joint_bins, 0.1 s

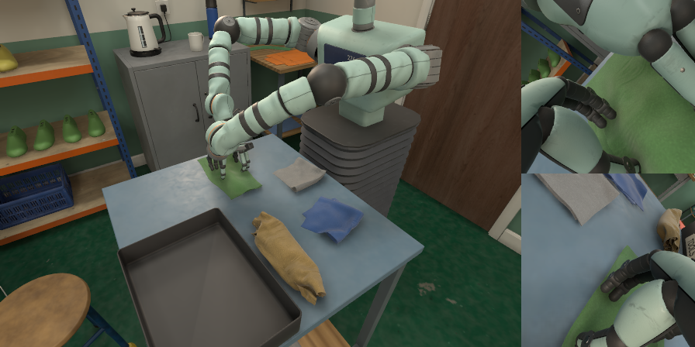R joints 104 42 -116 89 -39 28 107, 501 -29 16, 0 0 -100, 0 100 0, 46, tips 13 10 104, 18 68 105, 4 68 105. L joints 105 21 -123 55 -17 46 86, 580 -30 15, -1 0 -100, 0 100 0, 46, tips 13 -10 105, 18 -68 106, 3 -69 105. Torso joints 202. Base. Camera 854 686 576, -41 -68 -60, -85 52 -1

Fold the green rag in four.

127 128 128 127 128 128 127 145 128 128 128 128 128 128 128 128 128 127 127 128 126 128 128 128 145 128 128 128 128 128 128 128 128 128 128 128 128 128
